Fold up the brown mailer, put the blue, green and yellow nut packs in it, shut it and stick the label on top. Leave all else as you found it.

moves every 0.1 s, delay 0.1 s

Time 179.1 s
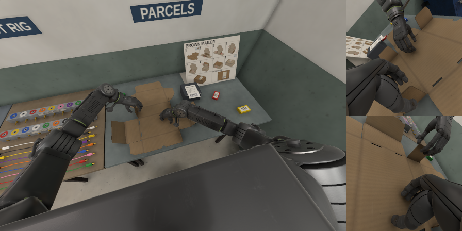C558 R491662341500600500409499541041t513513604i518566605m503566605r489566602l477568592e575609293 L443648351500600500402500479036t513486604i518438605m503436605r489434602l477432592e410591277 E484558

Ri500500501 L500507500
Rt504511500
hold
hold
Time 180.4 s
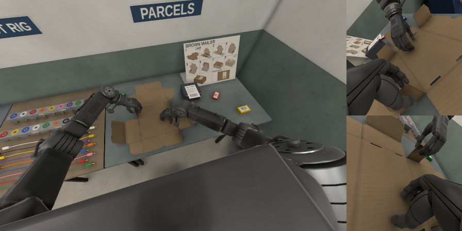C558 R491662341499600501409499541040t513513604i518565606m503565605r489566602l477568592e575609293 L443650351500600500402500479023t513479604i518443605m503443605r489444602l476442592e411592277 E484558

Ri500501499 Lt500496500i500504500m500504500r500505500l501506500
Lt500496500i500504500m500504500r500505500l501506500
Rt504511500 Lt500496500i500504500m500504500r500505500l500506500
Lt500496500i500504500m500504500r500505500l500505500
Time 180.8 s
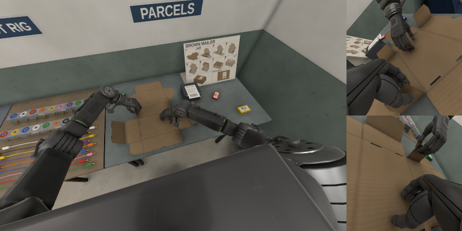C558 R491662341500600500409500541041t513513604i518566605m503566605r489566602l477568592e575609293 L443650351500600500402500479013t513474604i518449605m503448605r489451602l477450592e411592277 E484558

Ri500500501 Lt499496500i500504500m500504500r500505500l500505500
Rt504511499m501500500 Lt499495500i500505500m500504500r500505500l500504500
Rm500499500 Lt500495500i500505500m500505500
Ri500499500 Lt500495500i500505500m500505500
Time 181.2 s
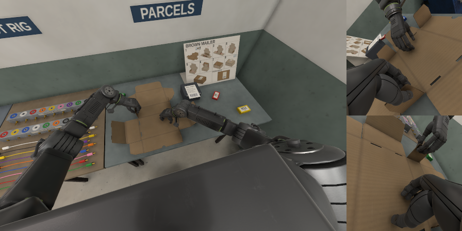C558 R491662341500600500409500541041t513513605i518566605m503567605r489566602l477568592e575609294 L443650351500600500402500479004t512470605i518453605m503453605r489456602l477455592e411592277 E484558

Lt500496499m500501500l500502500
Lt502483493i499508496m500502498r501503499
Lt504471485i499514492m500505496r501505498
Rm500499500 Lt505467480i499517490m501508495r501506497
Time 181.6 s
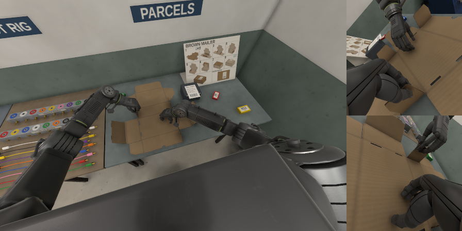C558 R491662341500600500409500541040t513513605i518566605m503566605r489566602l477568592e575609294 L443650351500600500402500479000t513468605i518456606m503456605r489457603l476457592e411592277 E484558

Ri500499500 Lt505469481r501507497
Rt504511499 Lt505469482i501519491l501503499
hold
Rt504511499 Lt504469482i499518491
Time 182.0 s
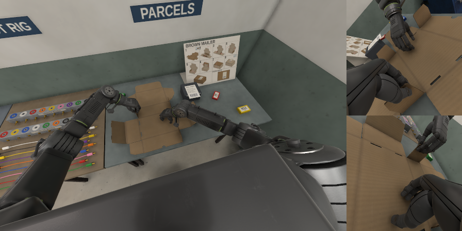C558 R491662341500600500409500541040t513513605i518566605m503566605r489566602l477568592e575609293 L443650351500600500402500479000t513466604i517456605m505456604r489458603l476458592e411592277 E484558

Lr502507497
L500500500500500500500
hold
hold
Rt504510499
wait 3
Lm499506497r501507496l502501499
L499500499
Rt504511499i500499499
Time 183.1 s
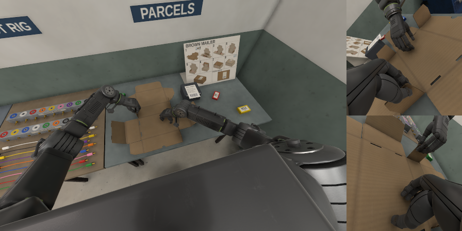C558 R491662341500600500409499541041t513512604i518566605m503565605r489566602l477568592e575609293 L443650351500600500402500480000t513466604i518456605m504456604r489458603l477459592e411592277 E484558

L500500499
Ll500501500
Ri500501500
Ri500501501
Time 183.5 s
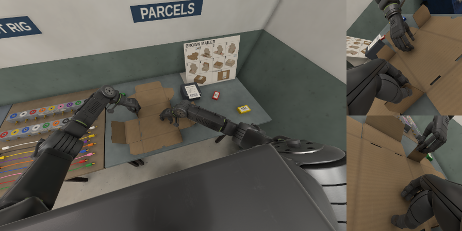C558 R491662341500600500409500541040t513513604i518564604m503566605r489566602l477568592e575609293 L443650351500600500402500480000t513466604i518456605m503457604r489458602l477458591e411592277 E484558

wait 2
L500503499
L501504496502499501500
L502503490508499502500
L504503482514500504500
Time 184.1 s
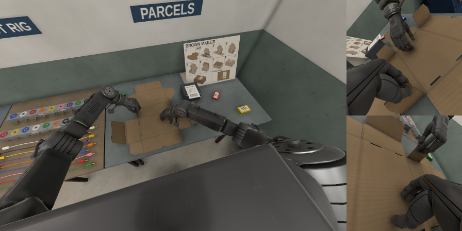C558 R491662341499600500409499541040t513513604i518566605m503566605r489566602l477568592e575609293 L443650350499600502402500479000t513466604i518457605m503457604r489458602l477458592e411592277 E484558

L506503476517500505500
L507505472515500504500
Rm500500501 L509508470511500503500m500505498
L509511471507500501500
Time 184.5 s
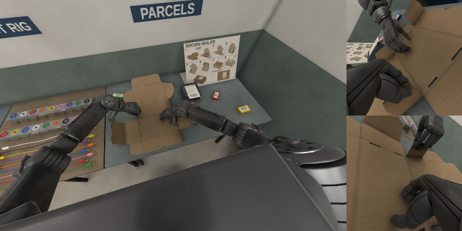C558 R491662340499600500409499541040t513513604i518566605m503565605r489566602l477568592e575609293 L445650344494598521402498479000t512466604i518456605m503457604r489459602l477459592e402596266 E484558

L508515473
Rm500501500 L507519476501500500500
Rt503511500 L506523480i498519490m501505498l499501500
L504525484
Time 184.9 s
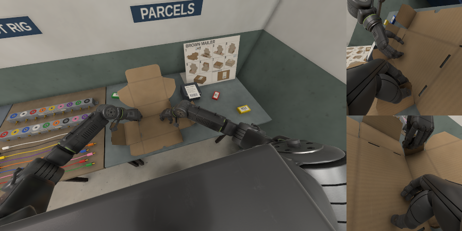C558 R491662341499600500409499541040t513513604i518566605m504565605r489566602l477568592e575609294 L447654337493596526402498479000t511466604i518455605m503457604r489459602l477459592e398599257 E484558

Rt502511500 L503525489
L501522493
Rt502510499 L500516497i499521489r501505498l501500500
hold
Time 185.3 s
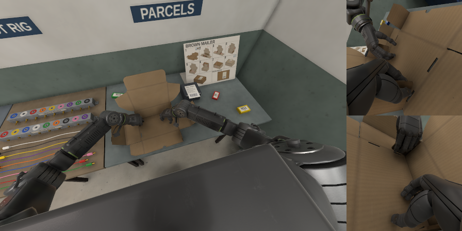C558 R491662341500600500409500541039t513514605i518566605m504566605r489566602l477568592e575609294 L448660334493596526402498479000t512465604i517455606m503456604r489459602l476460592e399601254 E484558

Rt502509499
hold
hold
R502487496500493501500t502506500i500502500m500502500r500502500l500502500
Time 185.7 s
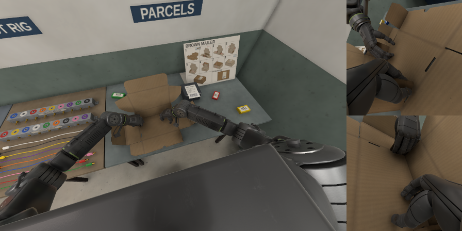C558 R491662341500600500409500541039t513514605i518565605m504566605r489566602l477568592e575609294 L448661333493596526402498479000t513465604i517455606m503456604r489459602l477459592e399602254 E484558

R504465493500485501500i500503500
R506444491501479501500t501501500
R509439487502477500500t499494500i500501500
R514451482505477499500t498492500
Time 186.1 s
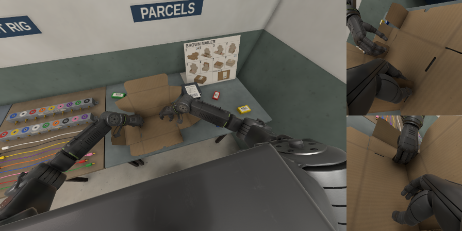C558 R492650338499600501404499526037t515519605i518568605m503568605r489568602l477570592e579605296 L449661333493596526402499479000t513465604i518455606m503456604r489459602l477459592e400601253 E484558

R519467479509478499500
R524483476511479500500 Lt504471483i498522488
R526492474513479501500
R527496473514480501500
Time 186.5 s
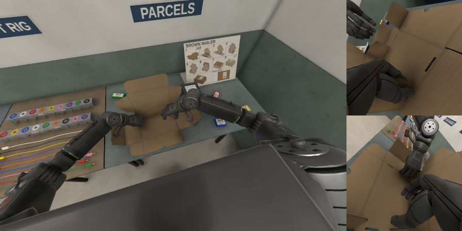C558 R499640332499599511400499501044t513512605i518568605m503568605r489568602l477570592e588598298 L448661333493596526402499479000t513465604i518455606m503456604r489459602l477459592e400601253 E484558

R527498474514480501500
R527499474514481500500
R526501475514481500500
R521509480512483500500
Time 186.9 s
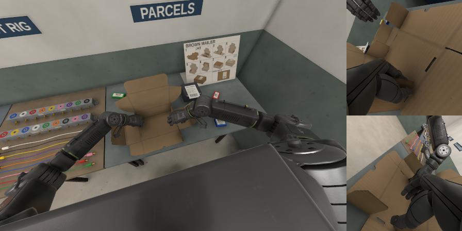C558 R507639323494596527402500478044t513511605i518568605m503568605r489568602l477570592e599592292 L448661333493596526402499479000t513465604i518455606m503456604r489459602l477459592e399601253 E484558

R516520488509487500500
R508532497505492500500
R502537504 Lt503471484
R498529505
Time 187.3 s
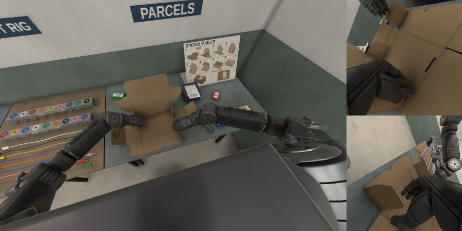C558 R512647321489593535407502464044t513511605i518568605m503568605r489568602l477570592e604590288 L448661333493596526402498479000t513465604i518455606m503457604r489459602l477459592e399601253 E484558

hold
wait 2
R500500499
hold
hold
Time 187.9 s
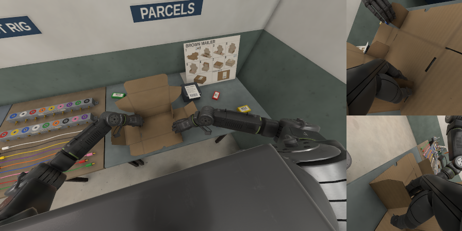C558 R512651321489593535407503464044t513511605i518568605m503568605r489568602l477570592e603592288 L448661333493596526402499479000t513465604i518455606m503457604r489459602l477459592e399601253 E484558

hold
R499500500
R499500501
hold
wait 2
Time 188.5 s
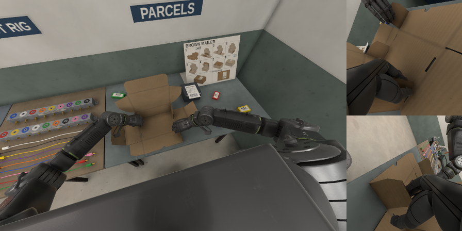C558 R512651322489593535407503464044t513511605i518568605m503568605r489568602l477570592e603592288 L448661333493596526402499479000t513465604i518455606m503457604r489459602l477459592e399601253 E484558

Rt500503500i500497500m500497500r500497500l500497500
R499499499t500505500i500495500m500495500r500495500l500495500 Lt502471484i498523487
Rt500505500i500495500m500495500r500495500l500495500
Rt500505500i500495500m500495500r500495500l500495500
Rt500504500i500494500m500495500r500495500l500495500
R500500499t500504500i500495500m500495500r500495500l500495500
